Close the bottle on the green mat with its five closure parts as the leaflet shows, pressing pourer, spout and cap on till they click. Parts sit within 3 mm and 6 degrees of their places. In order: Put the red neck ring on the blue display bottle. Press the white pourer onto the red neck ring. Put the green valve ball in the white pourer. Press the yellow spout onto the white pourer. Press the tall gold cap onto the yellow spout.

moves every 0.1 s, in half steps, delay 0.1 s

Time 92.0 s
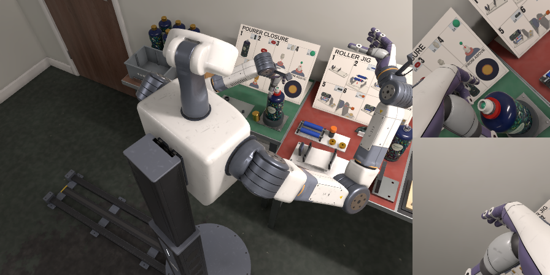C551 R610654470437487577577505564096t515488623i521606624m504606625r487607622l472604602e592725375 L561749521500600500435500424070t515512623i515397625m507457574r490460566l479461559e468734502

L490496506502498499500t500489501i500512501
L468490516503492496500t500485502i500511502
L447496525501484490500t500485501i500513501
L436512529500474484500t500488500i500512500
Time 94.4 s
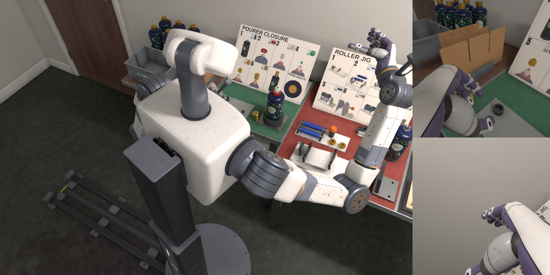C551 R610654470437487577577505564096t515488623i521606624m504606625r487607622l472604602e592725374 L498777545546577544558512419022t515479624i515428625m506457574r490460566l479461559e417752465

L443538520502464478500
L447542525503462480500e516512471
L463536520502470483500
L483520511502484492500
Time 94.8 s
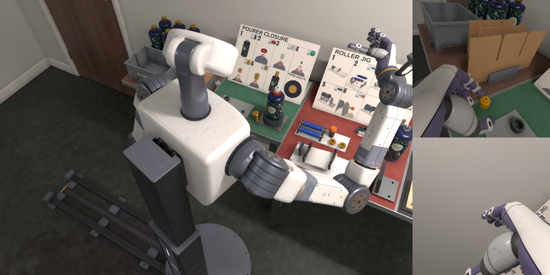C551 R610654469437487577577505564096t515488623i521606624m504606625r487607622l472604602e592725375 L486785550544570556577503436022t515479624i515428625m506457574r490460566l479461559e418754457

hold
hold
L500498500
hold
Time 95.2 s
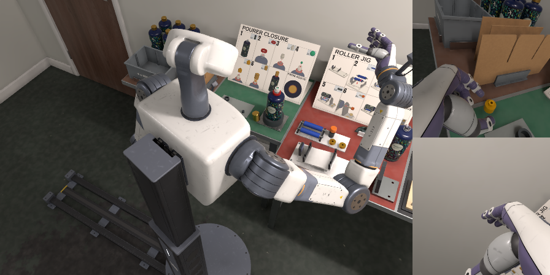C551 R610654470437487577577505564096t515488623i521606624m504606625r487607622l472604602e592725375 L484787551543568560581501442022t515479624i515428625m506457574r490460566l479461559e420755455

hold
hold
hold
L500498500
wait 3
L499518519
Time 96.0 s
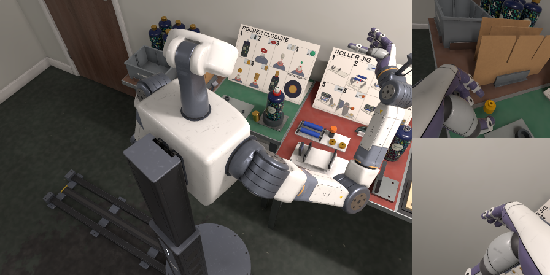C551 R610654470437487577577505564096t515488623i521606624m504606625r487607622l472604602e592725375 L484787551543568560581501442022t515479624i515428625m506457574r490460566l479461559e420755455

L499536535499500498500
L500544541
L501542534
L502534524
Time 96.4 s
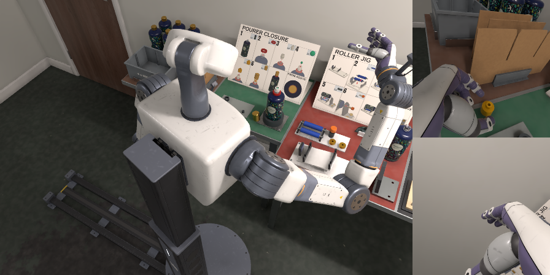C551 R610654470437487577577505564096t515488623i521606624m504606625r487607622l472604602e592725375 L484792556543567560581500442022t515479624i515428625m506457574r490460566l479461559e422755458

L503526514e510500513
L503514505e506500510
L501506502
hold
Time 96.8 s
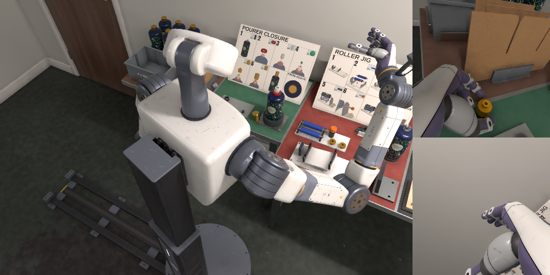C551 R610654470437487577577505564096t515488623i521606624m504606625r487607622l472604602e592725375 L484797560543567560581500442022t515479624i515428625m506457574r490460566l479461559e424756461

hold
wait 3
Lt500495500i500505500
hold
Lt500495500i500505500
